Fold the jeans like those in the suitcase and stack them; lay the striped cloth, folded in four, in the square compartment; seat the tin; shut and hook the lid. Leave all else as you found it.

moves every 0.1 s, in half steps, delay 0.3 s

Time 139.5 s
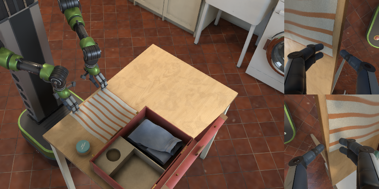C552 R421825478536588470568453444035t500473646i512525647m488525646e331746505 L454825518534590472431544557038t500528646i512473647m488473646e409747598

hold
hold
hold
hold
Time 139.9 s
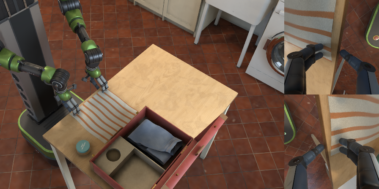C552 R421828477536589471569454444035t500473646i512525647m488525646e333747505 L455828517533591473430542557039t500528646i512472647m488472646e410747596

hold
Ri500500499
hold
Lm500500501
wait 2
R500500503502500503500m500499500 L501502502
Rm500500501 Lt500499500i500501500m500502500
R498500504501500502500t500504499i500498500m500497500 L500502503499500498500t500496499i500503499m500504499
R495500504498500497500t500503500 L495502504498500497500t500497500i500503500m500504500
R494500505495500494500t500503499m500497499 L494502505495500494500t500498500i500502500m500503500
R494502505493500491500t500505499i500496500m500494499 L492502506492500493500t500495499i500504500m500506499
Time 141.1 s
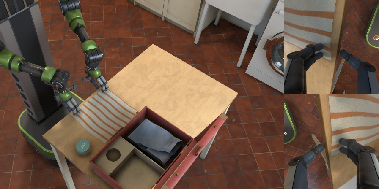C552 R421828478535589472569455443035t500473646i512525646m488526647e334747505 L455828517533591473430542557039t500528646i512472647m488472647e410747596

R492500506491500489500t500500501i500501500m500499500 L492502509490500490500t500499500i500501500m500502499
R492500506491500489500t500502500i500498500m500497500 L492502509490500487500t500496499i500503499m500504499
R492500506490500487500t500501500i500497500m500497500 L491502507490500487500t500498501i500503500m500503500
R494500505489500486500i500498500m500498500 L492500506489500486500t500496500i500505500m500504500
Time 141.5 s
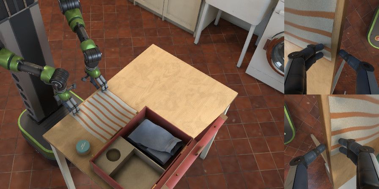C552 R421828478537588470568452444029t500478645i512524646m488524646e332746505 L454828518536589471431546556033t500524645i512474647m488473647e409747598

R492502506488500484500t500505499i500496499m500496499 L492500506488500484500m500504500
R492502506486500483500t500504500i500496500m500495500 L491502507486500483500t500497500i500505500m500505500
R492500506485500481500 L491502507484500480500i500505500m500505500
R491502507484500480500t500503501i500497501m500496501 L491502507483500478500t500497500i500505500m500505500
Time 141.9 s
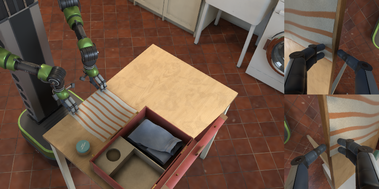C552 R420829479543583465564445447025t500479645i512521646m488522647e327746505 L453829518541585466434553553027t500521645i512477646m488477646e408746603

R492502506481500477500t500503501i500496501m500495500 L491502507480500475500i500505500m500505500
R491504507479500473500t500504500i500495500m500494499 L489504509478500472500t500498499i500502499m500502499
R491504507473500470500t500505500i500494500m500493499 L490504510474500467500t500494498i500505498m500505498
R489504509474498467500t500505500i500494500 L489504509471502467500t500496501i500505500m500505500
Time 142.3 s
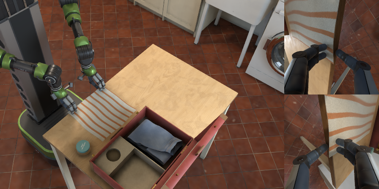C552 R419829479550576458559435452017t500483645i512518646m488518647e321744505 L452829519550577460441564548019t500518645i512481647m488481647e407744609

R489502509480498475500t500505500i500494499m500495500 L489500509476502473500t500498501
R491498507489498483500t500505500i500493499m500494500 L489496506482502481500t500498502i500504501m500503501
R492496506493500491500t500505500i500492499m500494500 L491496507488502489500t500496500i500506500m500505500
R492496506495500494500t500505500m500493499 L492496506491500492500t500495500i500506500m500505500
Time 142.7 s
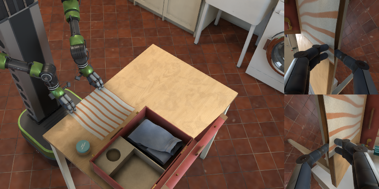C552 R418829480561561449547421462008t500489645i512514648m488513647e315743502 L451829520562561451453579539010t500513644i512485646m488485646e408742616

R494498505494500492500t500505500i500493499m500493499 L494496505494500492500t500494500i500506500m500506500
R495500504491500489500t500505500i500492499m500493499 L495498504494500492500t500495500i500507499m500506500
Rt500502499i500492499m500493499 Lt500494500i500507499m500506500
Rt500505498i500495498m500495498 Lt500494499i500508498m500506499
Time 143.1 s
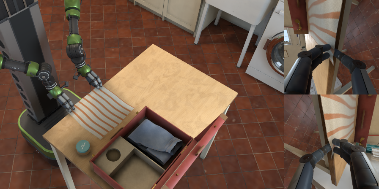C552 R417828481566553446541415467000t500494646i512509648m488509648e312742499 L450828521566551445460586532002t500509645i512490647m488490647e411741620

Rt500510495i500491495m500492496 Lt500496498i500506498m500503499
Rt500515493i500489494m500489495 Lt500491496i500510496m500507497
Rt500515493i500488494m500489495 L500502500t500487493i500513494m500511495
Rm500489495 Lt500485493i500514494m500511495
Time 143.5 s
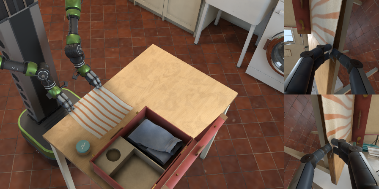C552 R416828482568548444537412470000t500493647i512507649m488506648e312741497 L449828522568547444463588530000t500507647i512492649m488494648e412741621

Lt500486493
hold
hold
R492496506501500502500 L492498509503500500500
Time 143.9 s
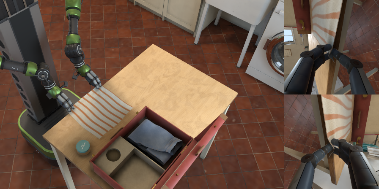C552 R416828482568547444537412470000t500495646i512507648m488506648e312741497 L449828522568547444463588529000t500506646i512492649m488495647e412741621

R483492514 L482496517504500502500
R475490520502500503500 L475492523505500503500
R472488522504500505500 L472488522504500505500
R469488525504500505500 L469486525504500505500
R467486526505500506500 L467486526505500506500
R469480525506500508500 L470480524506500508500
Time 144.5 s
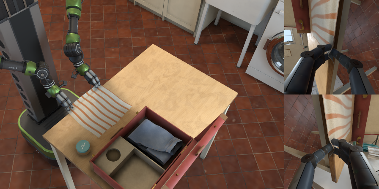C552 R414827483568548444537412470000t500495646i512507648m488506647e310741495 L447827524568549445463587531000t500505646i512492648m488495647e414740623

R477472519507500509500 L477472519507500509500
R491460507510500510500 L489462509510500513500
R502452496511500514500 L503450498511500514500
R514444486512500516500 L514442486512500516500
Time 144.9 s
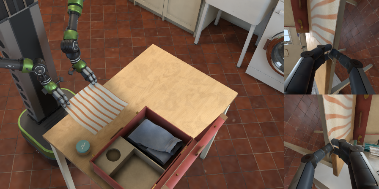C552 R409825487566552446540415467000t500495646i512507648m488506647e307739491 L442825528566552446460585533000t500505646i512492648m488495647e418739627

R524440478514500517500 L524440478514500517500
R533442471515500519500 L533442471515500516500
R541446465515500519500 L541448465517500518500
R550452457516500520500 L550454457516500520500
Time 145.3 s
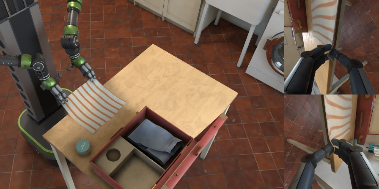C552 R409818488562560449546420462000t500495646i512507648m488506647e304738493 L441818528562560449454580538000t500505646i512492648m488495647e415737629

R557458452516500520500 L557458452516500520500
R560466447516500520500 L561464449516500520500
R563474445517500522500 L564474446517500522500
R563486445517500522500 L563486447520500522500
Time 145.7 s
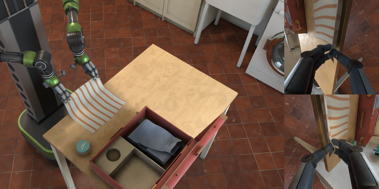C552 R414810483555570455554429456000t500496646i512507648m488506647e309740503 L447810523555570455446571545000t500505646i512493648m488495647e407740622

R561496449519500523500 L563498447520498522500
R558508451519500523500 L560508450520498522500
R555516454519500523500 L557516452519498523500
R551522454519502523500 L550522457519500523500
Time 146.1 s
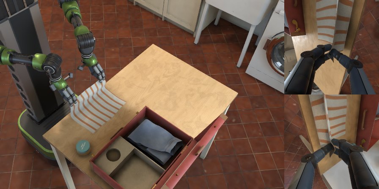C552 R424806475547580462562440450000t500496646i512507648m488506647e325745506 L457806515546580462438560551000t500505646i512493648m488495647e407745605

R547524460517502522500 L546524461517500522500
R540524463517500522500 L539524466516500520500
R535524470516500520500 L535524470516500520500
R528524475515500519500 L531524475515500519500
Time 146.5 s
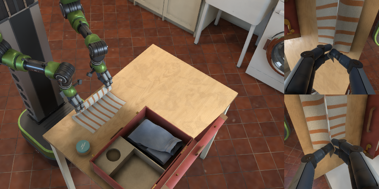C552 R433808467536589471569454444000t500496646i512507648m488506647e344747502 L466808507535589471431546556000t500505646i512493648m488495647e415747587

R525524477514500517500 L527524479515500519500
R522524480514500517500 L523524481514500517500
R522524483512500516500 L520524484512500516500
R519522485511500514500 L519524485511500514500
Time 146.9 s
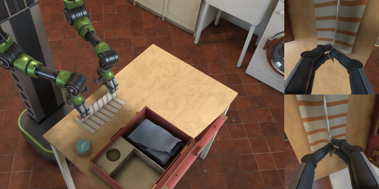C552 R439813462525595480573468440000t500496646i512507648m488506647e359746496 L472813502525595480427532560000t500505646i512493648m488495647e423746574

R516522488511500514500 L514522486510500513500
R511520488510500513500 L513520487510500513500
R511520491510500513500 L511520491510500513500
R509520493509500511500 L509520493509500511500
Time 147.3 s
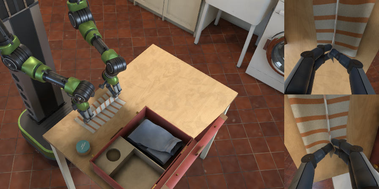C552 R443817458516598487576479438000t500496646i512507648m488506647e369743490 L475817499516598487424521562000t500505646i512493648m488495647e430743565

R508518494507500509500 L508520494507500509500
R505512496505500506500 L505514496505500506500
R502506499
hold
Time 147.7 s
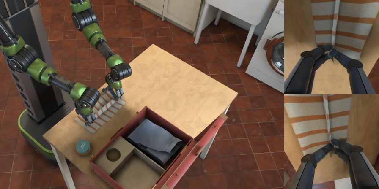C552 R445820457509599493577488437000t500496646i512507648m488506647e377740486 L477821497509599492423512563000t500505646i512493648m488495647e436740557

hold
hold
hold
hold
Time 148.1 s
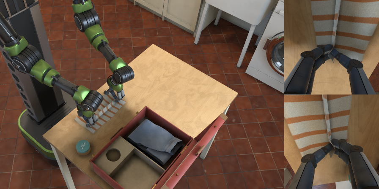C552 R445822456507600495577492437000t500496646i512507648m488506647e381738484 L478823496506600495423508563000t500505646i512493648m488495647e439738554

hold
R499502498t500519490i500482492m500485493 L502498499t500481490i500518492m500515493
R502504496500500503500t500522487i500480490m500482491 L503500498t500478488i500520490m500518491
R505504496t500515491i500486493m500488494 L505500496t500485492i500514493m500511494
R506502495t500500497i500498497m500500498 L508502497t500499497i500502497m500499498
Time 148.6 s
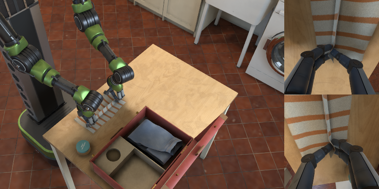C552 R445822456507600495577492437000t500496646i512507648m488506647e381738484 L478823496506600495423508563000t500505646i512493648m488495647e439738554

R508500494t500490499i500506499m500508499 L509500495t500509499i500494498m500491499
R509500493t500495500i500501499m500503500 L509500493t500504500i500500499m500497500
R509498493t500487501i500509500m500511500 L509498493t500512501i500491500m500489500
R509498493t500494501i500505501m500505501 L509498493503500500500t500506501i500495501m500494501
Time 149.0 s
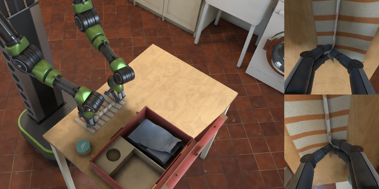C552 R446823455505600495577493437000t500495645i512507647m488506646e383737483 L479823496506600495423508563000t500506645i512492647m488494646e440738553

R511498491t500491500i500509500m500509500 L509498493t500509500i500491500m500491500
R511498491t500497500i500504500m500504500 L511498491500500500500t500503500i500496500m500496500
R511498491499500498500t500494500i500507500m500507500 L511498491t500506500i500493500m500494500
R513496490498500497500i500504500m500504500 L513496490499500498500t500504500
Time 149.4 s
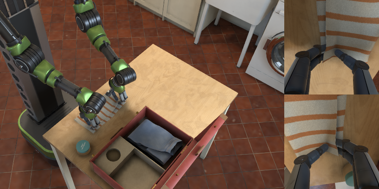C552 R448823454505600495577493437014t500484646i512514647m488514647e385736482 L481823494506600495423508563013t500516645i512486647m488485646e442736551

R514494489t500494500i500506500m500506500 L514494489498500497500t500506500i500494500m500494500
R516492488496500495500t500497500 L516492488496500495500m500496500
R517488486494500492500t500497500i500504500m500504500 L517490486494500492500t500504500i500496500m500496500
R519484485493500491500t500498500 L519484485491500489500t500502500
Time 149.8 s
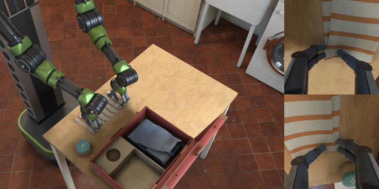C552 R450823452506600494577492437026t500478646i512521647m488521647e388734480 L483823492506600495423508563026t500522645i512479647m488479647e444734549

R519474485489500486500 L519474485489500486500
R516466488486500483500 L517466489486500483500
R511458491484500480500 L519458498484500480500
R506452495481500477500 L519452511483500478500
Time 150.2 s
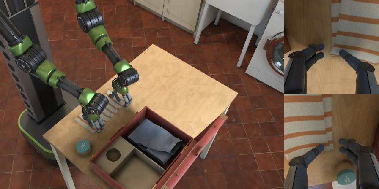C552 R453821450510599491577487437034t500474646i512525647m488525647e388734480 L486821490511599492423513563034t500526645i512475647m488475647e444734548

R498450501481500477500 L521450529481500477500
R492452506481500477500 L522450544481500477500
R487458510485500481500 L524456555484500480500
R486466511488500484500 L522466557488500484500
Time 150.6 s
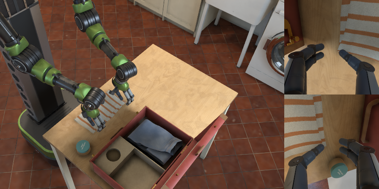C552 R456815448521596482575473439035t500473646i512525647m488525647e382738483 L490815489521596483426527561035t500527646i512474647m488474647e440738554

R489478509 L515478542
L509488524
hold
R498498501
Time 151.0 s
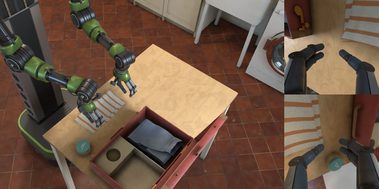C552 R454808449531592475571460442035t500473646i512525647m488525647e372742489 L494808497531592475429540558035t500527646i512474647m488474647e433743565

hold
hold
hold
hold
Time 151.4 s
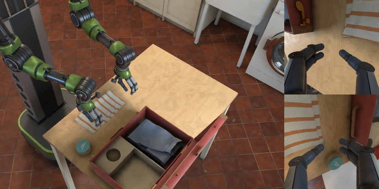C552 R454808449532591474571459442035t500473646i512525647m488525647e370743490 L495807499532591474430541558035t500527646i512474647m488474647e432744568

hold
R498498501 L498498501
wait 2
R502498512503508498500 L504492512498498497500
R505498519506516498500 L510486523495498497500t500501500i500499500m500499500
R508498527510522497500 L517482530493496495500
R511498530512524496500 L517480535492496493500t500501500i500499500m500499500
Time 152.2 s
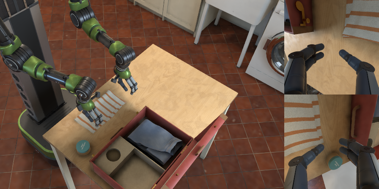C552 R454807449532591474571459442035t500473646i512525647m488525647e370743490 L494807499532591474430541558035t500527646i512474647m488474647e432744568

R512498531513526497500 L521480537492494493500t500501500
R513500533513528497500 L523478538491494495500t500501500i500499500m500499500
R513500536513532497500 L522478541491494495500t500501500
R516500539516532498500 L522478541491494495500t500501500i500499500m500499500
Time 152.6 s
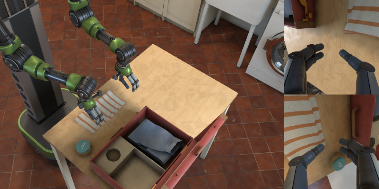C552 R455807453530592475564461434035t500473646i512525647m488525647e370743490 L497805503534590472430544555036t500527646i512474647m488474647e430745571

R515498542516534498500 L525478544492494493500i500499500m500499500
R516498543517536499500t500499500i500501500m500501500 L525478544492494493500t500501500i500499500m500499500
R517500548517540499500 L526478546492494493500t500501500i500499500m500499500
R520500551518542501500 L526480548492494496500t500501500i500498500m500499500
